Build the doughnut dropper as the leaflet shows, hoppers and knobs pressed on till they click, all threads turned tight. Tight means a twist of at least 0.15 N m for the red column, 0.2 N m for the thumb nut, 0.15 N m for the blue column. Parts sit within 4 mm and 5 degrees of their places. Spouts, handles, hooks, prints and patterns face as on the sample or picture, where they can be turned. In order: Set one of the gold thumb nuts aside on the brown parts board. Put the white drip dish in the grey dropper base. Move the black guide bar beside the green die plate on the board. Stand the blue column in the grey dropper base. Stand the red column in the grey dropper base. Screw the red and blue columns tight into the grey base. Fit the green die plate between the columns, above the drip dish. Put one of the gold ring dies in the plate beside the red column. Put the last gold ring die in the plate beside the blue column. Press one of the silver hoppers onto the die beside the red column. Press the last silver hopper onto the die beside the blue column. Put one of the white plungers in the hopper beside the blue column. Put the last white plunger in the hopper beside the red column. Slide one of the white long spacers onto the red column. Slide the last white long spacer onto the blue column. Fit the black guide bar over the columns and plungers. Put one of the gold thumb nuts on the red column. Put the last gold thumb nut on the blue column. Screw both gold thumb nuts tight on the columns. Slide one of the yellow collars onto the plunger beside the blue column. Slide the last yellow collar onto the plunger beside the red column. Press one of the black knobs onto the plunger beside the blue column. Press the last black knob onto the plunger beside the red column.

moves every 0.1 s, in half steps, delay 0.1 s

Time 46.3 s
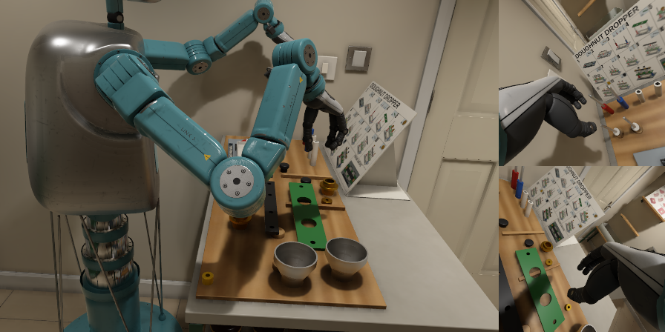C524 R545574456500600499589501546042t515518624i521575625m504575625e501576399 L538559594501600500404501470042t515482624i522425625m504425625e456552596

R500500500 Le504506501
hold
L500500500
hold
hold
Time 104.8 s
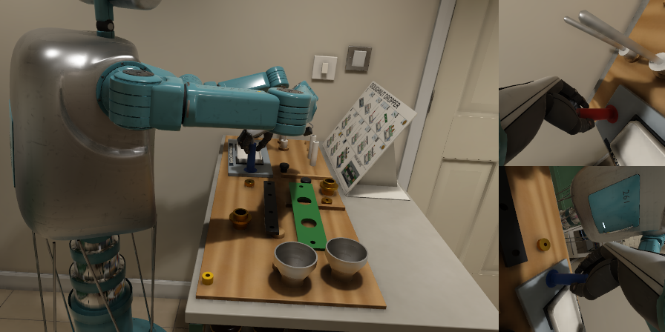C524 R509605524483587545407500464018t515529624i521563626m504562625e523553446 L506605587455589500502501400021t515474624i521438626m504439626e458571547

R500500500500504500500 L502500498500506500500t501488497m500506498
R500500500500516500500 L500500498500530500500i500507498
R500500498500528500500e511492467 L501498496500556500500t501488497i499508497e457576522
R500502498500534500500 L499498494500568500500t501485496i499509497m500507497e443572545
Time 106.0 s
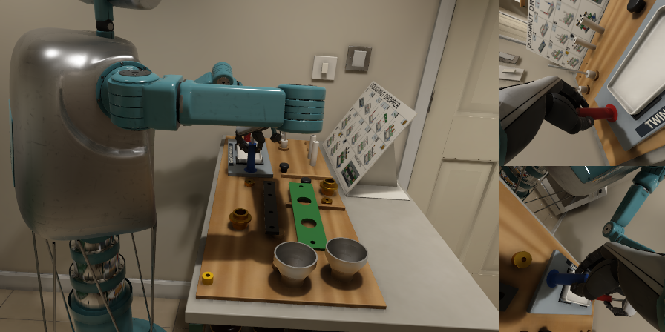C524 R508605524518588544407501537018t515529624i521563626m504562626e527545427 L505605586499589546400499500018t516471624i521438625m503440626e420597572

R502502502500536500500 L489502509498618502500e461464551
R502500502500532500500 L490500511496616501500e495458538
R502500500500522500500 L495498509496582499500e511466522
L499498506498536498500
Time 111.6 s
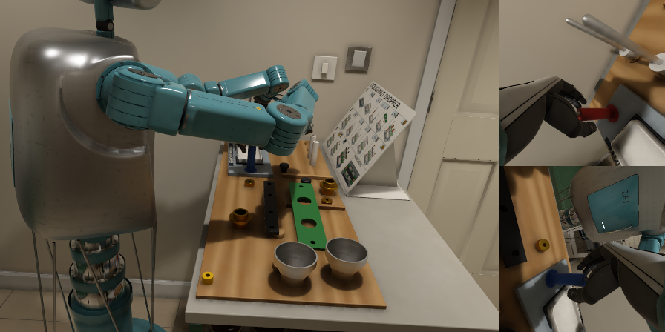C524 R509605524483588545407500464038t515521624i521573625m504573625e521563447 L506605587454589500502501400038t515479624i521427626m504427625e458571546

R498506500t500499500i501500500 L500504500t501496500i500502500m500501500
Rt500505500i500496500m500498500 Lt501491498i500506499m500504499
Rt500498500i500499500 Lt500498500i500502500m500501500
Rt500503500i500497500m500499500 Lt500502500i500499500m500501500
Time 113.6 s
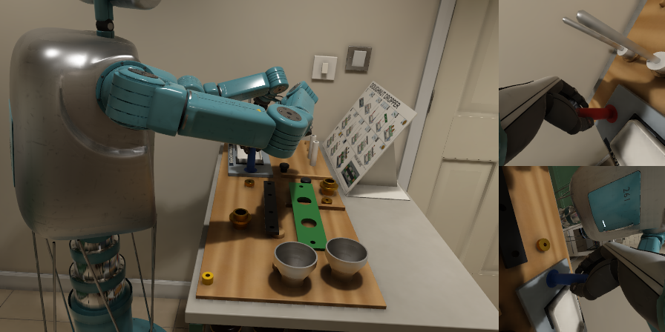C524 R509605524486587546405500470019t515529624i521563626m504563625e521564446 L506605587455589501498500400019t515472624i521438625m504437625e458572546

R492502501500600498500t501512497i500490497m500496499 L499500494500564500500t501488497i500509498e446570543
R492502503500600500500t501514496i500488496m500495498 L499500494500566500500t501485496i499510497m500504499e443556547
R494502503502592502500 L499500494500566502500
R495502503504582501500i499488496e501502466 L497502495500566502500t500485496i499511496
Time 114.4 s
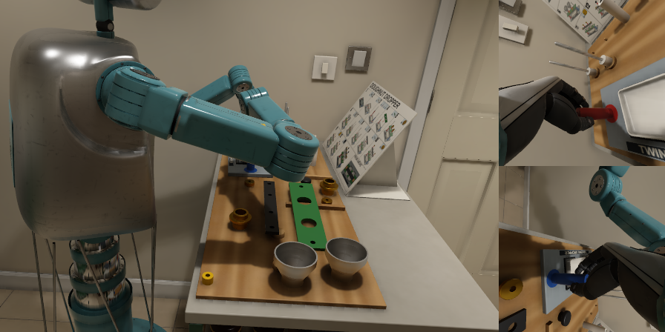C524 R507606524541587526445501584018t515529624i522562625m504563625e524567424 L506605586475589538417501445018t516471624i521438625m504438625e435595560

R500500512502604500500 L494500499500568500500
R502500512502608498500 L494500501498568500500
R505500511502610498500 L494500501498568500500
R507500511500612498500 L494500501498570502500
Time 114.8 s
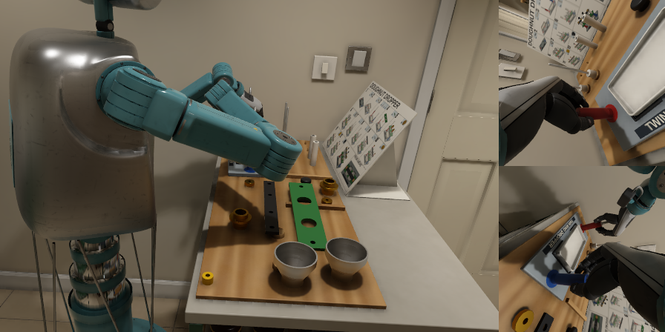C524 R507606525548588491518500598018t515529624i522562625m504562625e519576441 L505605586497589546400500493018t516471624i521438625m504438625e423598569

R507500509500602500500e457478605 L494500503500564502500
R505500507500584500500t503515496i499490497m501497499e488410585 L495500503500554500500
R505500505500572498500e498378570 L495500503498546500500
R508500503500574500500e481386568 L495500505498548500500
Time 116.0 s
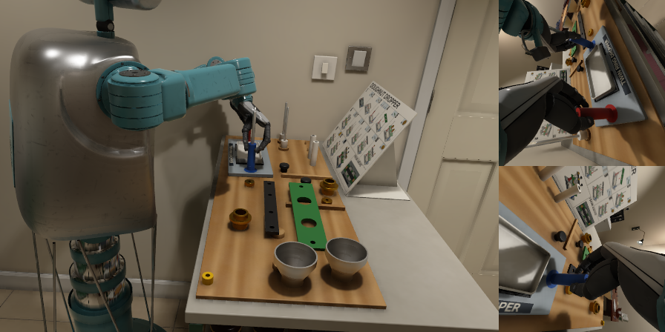C524 R509606526484588454594500467019t515529624i522562625m505563625e494546485 L504605586539589523448500586018t516471624i521438625m504438625e412589583

Rt502510498i499493498m500498500 Lt499491498i499508498m500502499
Rt500502500i500498500m500499500 Lt500498500i500502500m500501500
R500500500500496500500t500499500i500501500m500501500 L500500502500496502500t500501500i500499500m500499500
R500500500500490500500t500499500i500501500m500502500 L502500500500490500500t500501500i500499500m500498500
R498500500500472500500t500498500i500502500e520496489 L502500500500478500500t500502500i500498500m500498500
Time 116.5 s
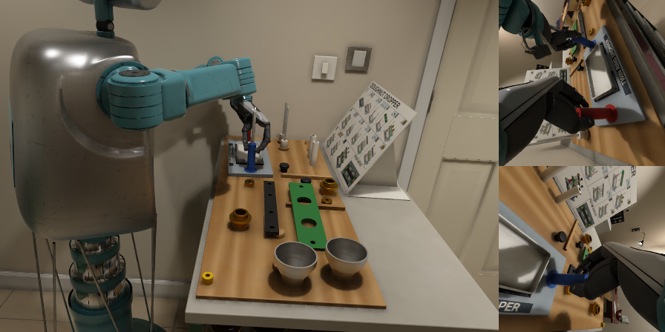C524 R509606526486588454595500469021t515527625i522563626m505563625e494546485 L504605586538589524446500584021t516472625i521436626m504437625e413589583

R494502499498438500500t500498500i500503500m500503500e543504465 L502502498502456500500t500502500i500498500m500497500
R490502499498408502500t500494500i500508500m500506500e562518448 L505502495502436500500t500506500i500492500m500493500
R490500499500392502500m500506500e569526435 L505500493500426500500t499504500i500493499
R490498499502388500500t500497500e569516425 L507500495500424500500e518528468
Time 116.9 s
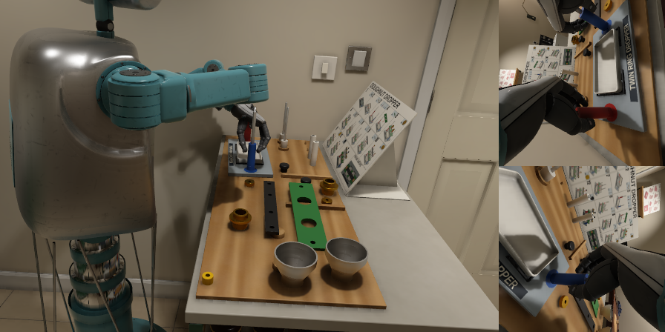C524 R508606525510587452598500520030t515523625i522568626m504568625e502547478 L504605586527589537420499560030t516476625i521431626m504432625e411592582

R491500495502388500500e566492418 L508500497500424500500i500499500
R489500492500388500500t500501500e563484408 L508500497500424498500
R491500491498388500500 L506498499500424498500
R493502489498388500500 L506498501500424500500
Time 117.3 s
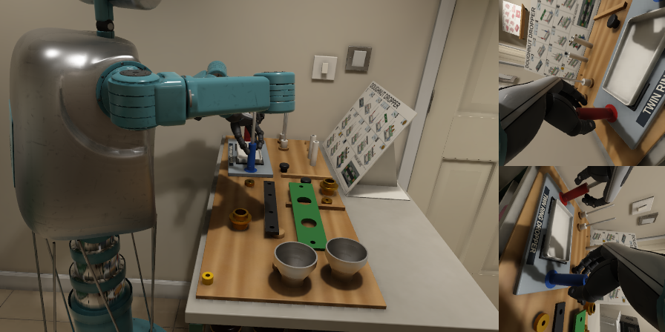C524 R508606525543587476550499587035t515522625i522572626m504571625e517547461 L505605586504589545400500508034t515478624i521428626m504429625e417597574

R498502488498388502500e543476379 L508500503502424500500
R500502488498390502500e530468387 L508500503502426500500
R502502488498398502500e516458409 L506500503502432500500
R501504490497408504500e501436450 L506500503500438500500
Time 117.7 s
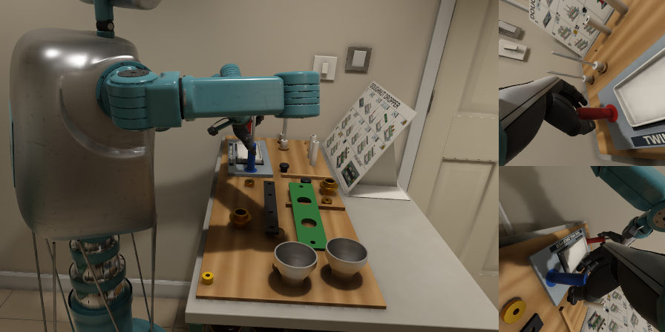C524 R507606524548587514471501596034t515522625i522572626m504571625e526542437 L506605586480589540411500454034t515478624i521429626m504429625e429596565

R503500494499428504500e490420485 L504500503500452500500
R504496499502456502500 L502500502502470500500
R500502500500472502500e480436526 L500502502502482500500e509496491
R506502501500480500500e480446530 L502500502500486500500
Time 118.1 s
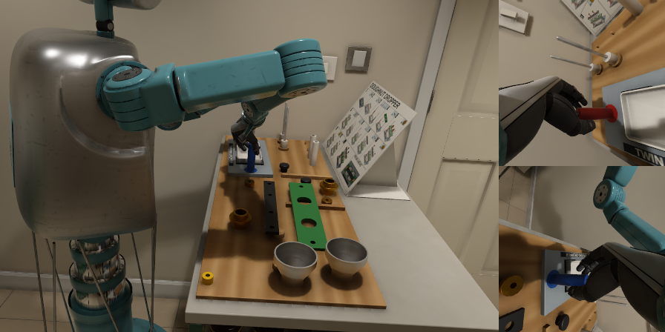C524 R507606524534588534429500571034t515522625i522572626m504571625e524525433 L506605586468589532430501428034t515478624i521429626m504429625e439592559

R510498501500482498500e498496500 L502500502500486500500
R504498501500480500500e510524487 L502500500500486500500e505494495
R500500498500478502500 L502500500500486500500
R500500500500478500500 L500500502500484502500
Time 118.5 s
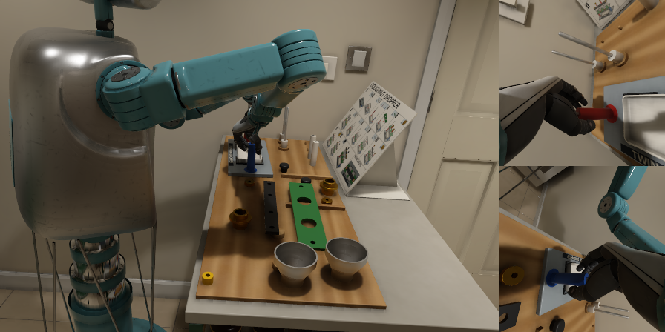C524 R508606524530587538421500562034t515522625i522572626m504571625e524525432 L506605586465589529437501422034t515478624i521429626m504429625e441591558

R502500498500478500500 L502498502500484500500
R503500496500478500500 L502500500500486500500
R505502497498470500500 L500500502500482500500
R506502499498444498500 L501500504500464500500
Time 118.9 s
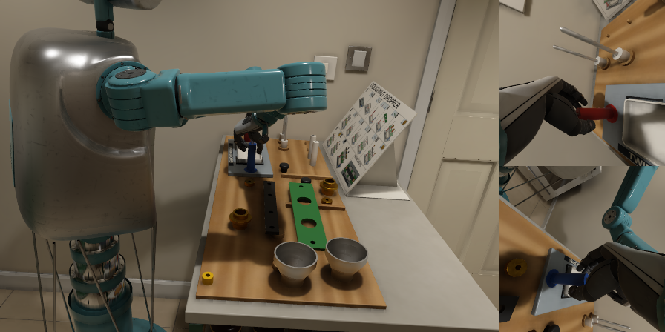C524 R508606524523587543412500548034t515522625i522572626m504571625e527537428 L506605586462589525447501415034t515478624i521429626m504429625e444589557

R508502499500422500500e499562536 L503500506500446500500e546462460
R510500497500408500500e491544567 L503500506500436500500e556448447
R508500499500400500500e481528598 L501500504500434500500
R504498501500420500500e477514592 L500500502502450500500
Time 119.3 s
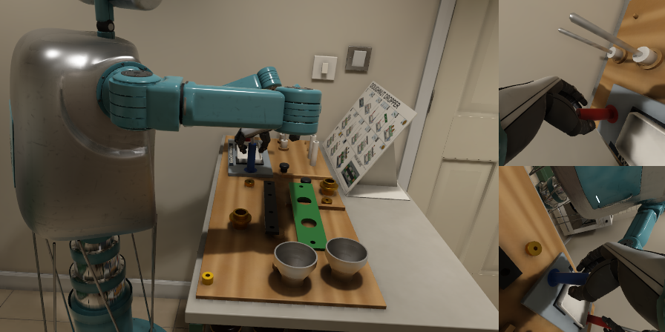C524 R509606523491587548402500481034t515522625i522572626m504571625e525550440 L506605587455589504491500400034t515478624i521429626m504429625e455576548

R500498502500460500500 L500500502502476500500
R500500500
L500500498
hold
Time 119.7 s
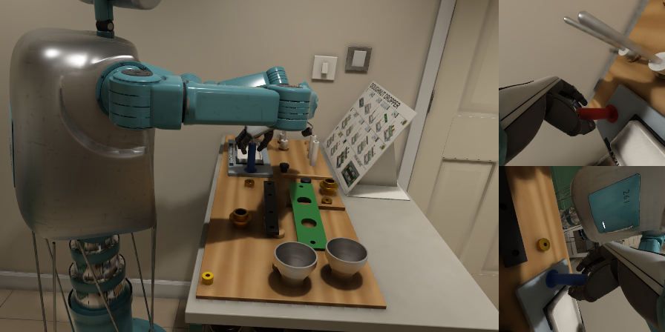C524 R508605523483587546407500464034t515522625i522572626m504571625e523551446 L506605587454589500502501400034t515478624i521429626m504429625e458571547

hold
hold
hold
Rt500506500i499494500m500495500 Lt500494500i500507500m500505500
hold
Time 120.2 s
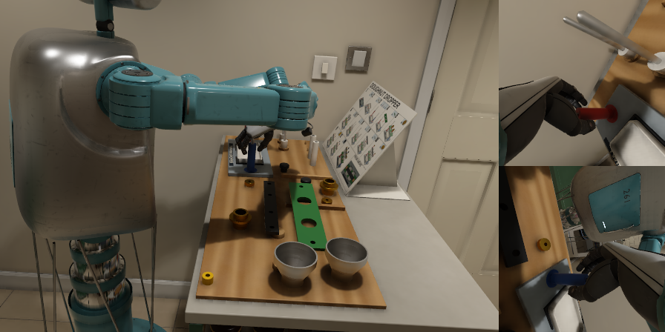C524 R509606524483587546406500465034t515522625i522572626m504571625e523551446 L506605587454589500502501400034t515478624i521429626m504429625e458571547

Rt500506500i500493500m500495500 Li500507500m500505500
Rt500505500i500493500m500495500 Lt500495500i500507500m500505500
R500500500500498500500t500500499i500493500m500495500 Lt500501500i500507500m500505500
Ri500498500m500495500 Lt500501500i500502500m500505500
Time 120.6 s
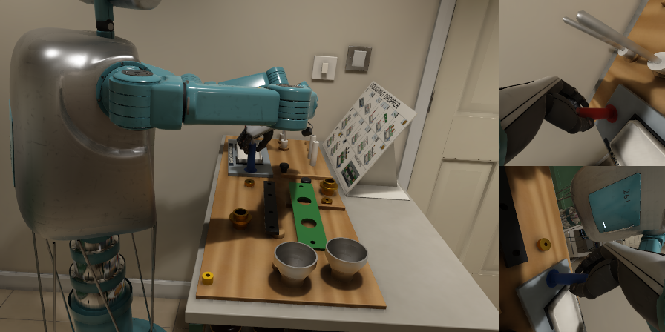C524 R509606524483587546406500465021t515528625i521564626m505564626e523551446 L506605587454589500502501400021t515472625i522437626m504435625e458571547

R500500500500500500500t500502500i500496499m500499500 Lm500505500
Rt501510498i500494498m500499499 Lt500495499i499506498m500501499
Rt501516497i499490497m500498498 Lt501488497i499510497m500501498
Rt501518495i499488496m500495498 Lt501484496i499513496m501503498
R500500500500506500500i499487496m500495498 L500500498500514500500e491528495
R498500500500520500500 L501500496500542500500e469566506
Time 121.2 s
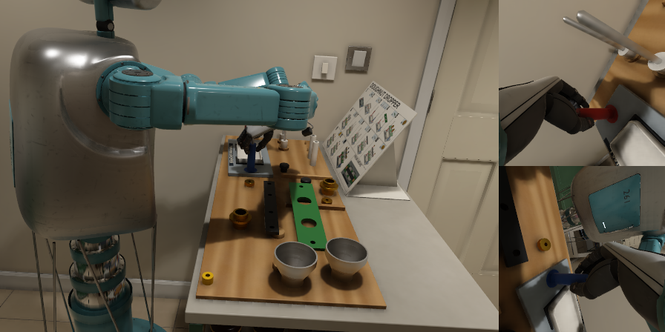C524 R509606523483587546407500464019t515530624i521563626m504563625e523551447 L506605587454589500502501400019t515472624i521439626m504438625e458571547

R498500500500530500500m500495498 L499500494500562500500e449578531
R498500500500534500500 L497500494500572500500t501485496i499512496m500504498e438568552
R496500499500542500500 L497500492498590502500t501484496i499513496
R496502499500550500500 L493502491498608502500t501483495
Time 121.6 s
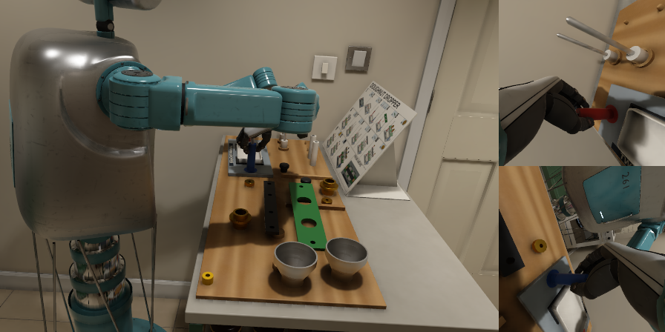C524 R508606523494588548401500486018t515530624i521563626m504563625e526550437 L506605587460589522455501411018t515472624i521439626m504438625e444589555

R496502499500554500500e509478451 L491502493500616500500e403556563
R496502501500554500500 L489502494500616502500
R496502501500552500500 L488502498498616502500i499514495m500505498
R498500502500548500500 L488502500498618502500
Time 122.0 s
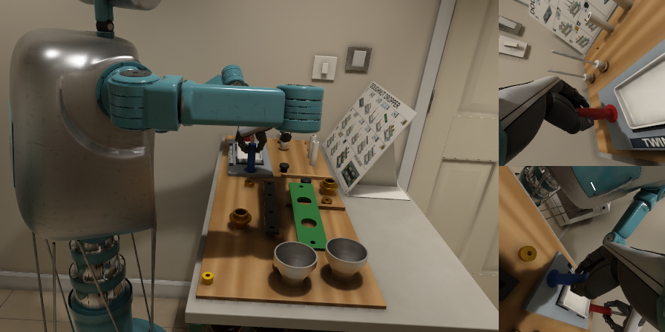C524 R508606523510588547402500521018t514530624i521563626m504563625e527546430 L506605586484589544406500466018t515471624i522439626m504438625e428597565

R498500502500544500500e497448492 L487502504498618502500
R498500502500540500500 L489502507498616502500
R499502504500534498500 L491500509498616502500e475460547
R500502502500528500500 L492500511496606501500e506460533
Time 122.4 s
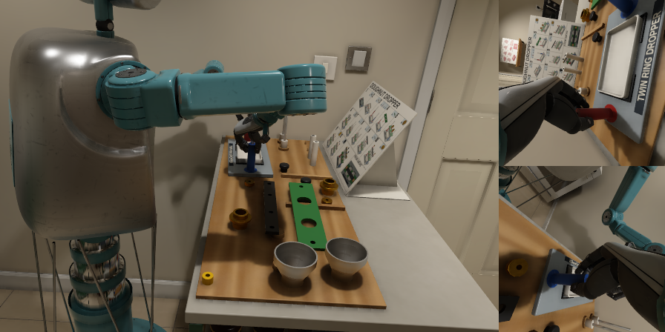C524 R508606524525588541414500552018t514530624i521563626m504563625e526536428 L505606585522589540414499550018t515471624i522439626m504438625e412594579

R502500500500518500500 L497498510496564499500
R502500500
L502498502500502500500
hold
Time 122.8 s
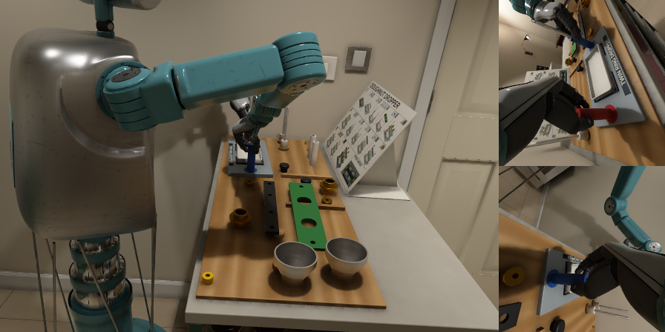C524 R507606524531587538422500563018t514530624i521563626m504563625e524526432 L504606586539589523448500586018t515472624i522439626m504438625e413589583

Rt502512497i499491497m500496499 Lt502488497i499509497m500503499
Rt501503499i500497499m500499499 L500500502t500497499i500503499m500501499
R502502500500496500500t500499500i500501500m500501500 L500500502502496500500t500501500i500499500m500499500
R502502500500490500500t500498500i500501500m500501500 L502500502502490500500t500501500i500499500m500499500
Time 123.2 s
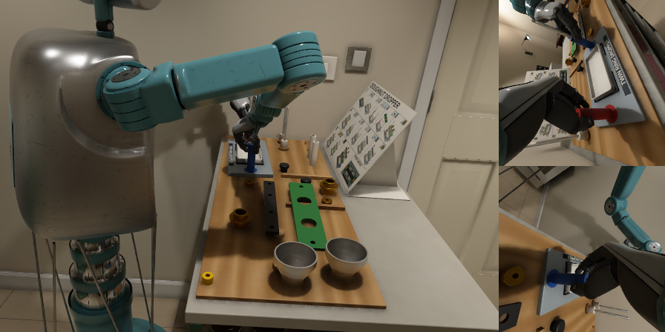C524 R508606524531587538422500563020t515529624i521564626m504564625e524526432 L504605586539589523448500585019t515472624i522438626m504438625e413589583

R504502499500484500500t500498500i500502500m500502500 L502500500500476500500t500502500i500499500m500498500
R504502499498478500500t500498500i500502500m500503500 L505502497500438500500t500503500i500498500m500498500
R502500498498472500500t500494500i500507500m500506500 L507502495502404500500t500506500i499493499m500494500e498534471
R502500498500466500500t500495500i500508499m500506500 L511500493500390500500t500505500i499490499m500493500
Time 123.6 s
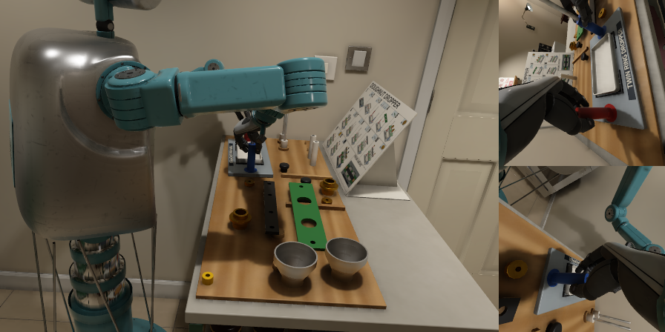C524 R508606524524588542413501549026t515526625i521567626m504567625e527538428 L504606586525589538417499556026t515476624i522434626m504435625e411593580

R504500499502462500500i500505499 L513500496500386498500t500502500i499491499
R504502499500458500500 L512500500500384498500i500497500
R504500501500454500500i500499500 L512498502502384498500i500501500
R504500501500452500500e496522532 L510498503502384500500
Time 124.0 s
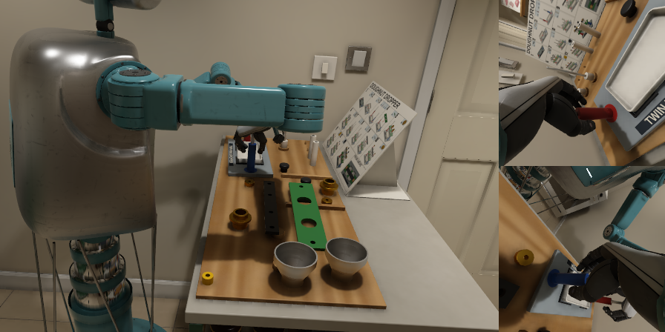C524 R508606523512588547403501524035t515522624i521572625m504571625e527546428 L505606586494589545401500486035t515478624i521427625m504429625e420597572

R504500499500452500500 L510500503502386500500
R504500501500452500500 L509500505502386500500
R504502501500452500500 L507498507500390500500
R504500501498460500500 L503498508500406500500e581434438
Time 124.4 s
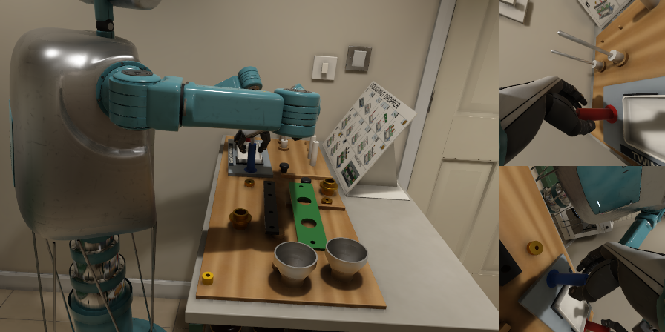C524 R508606523492587548401500484035t514522624i521572626m504571625e525551439 L506605587461589521454501411035t515478624i521428625m504429625e446587555

R504500501498468500500 L501500508502422502500e569432441
R504500501500472498500 L499502504500432502500e558418459
R502500500500482500500 L500502500500456502500
R500500502500492500500 L500500498500482500500
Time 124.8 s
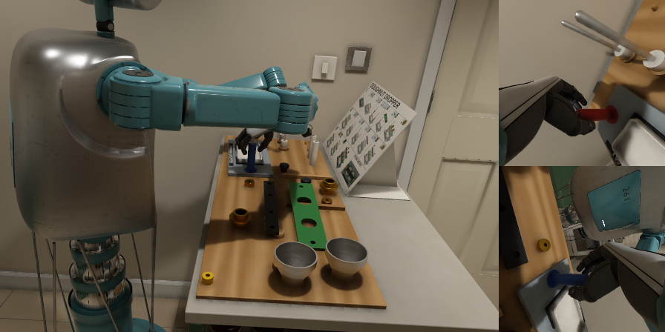C524 R509606523483587546406500465035t514522624i521572626m504571625e523552445 L506605587455589501498501400035t515478624i521428625m504429625e456575547

hold
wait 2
Rt501502500i500498500m500498500 Lt500498500i500502500m500501500
Rt501506500i500494500m500495500 Lt500495500i500505500m500504500
Rm500495500 Lt500495500i500505500
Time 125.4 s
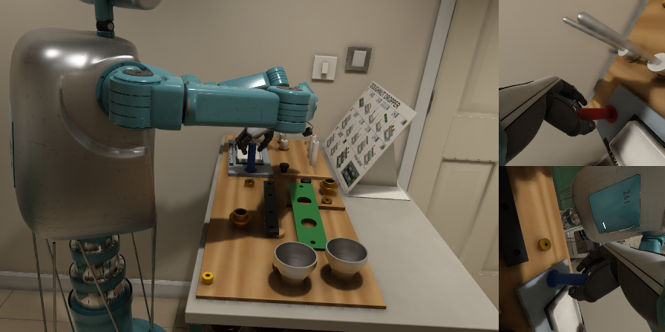C524 R509606524482587545407500464034t515522624i521571626m504571625e523552447 L506605587455589500502501400034t515478624i521429625m504429625e458571546

Rt500505500i500494500m500495500 Lt500495500i500505500m500504500
Rt500505500i500494500m500495500 Lt500495500i500506500m500505500
Ri500494500m500495500 Li500506500
Rt500499500i500499500m500495500 Lt500501500i500506500m500505500
